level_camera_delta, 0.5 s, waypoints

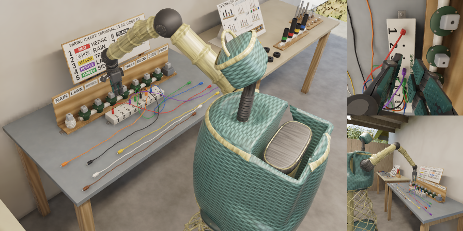R -251 1183 1566, 11 99 7, -49 -1 87, 22. Base. Camera 1355, 3 65 76, 100 -5 0

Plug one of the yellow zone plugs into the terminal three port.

R510480420477481532503 B500500500
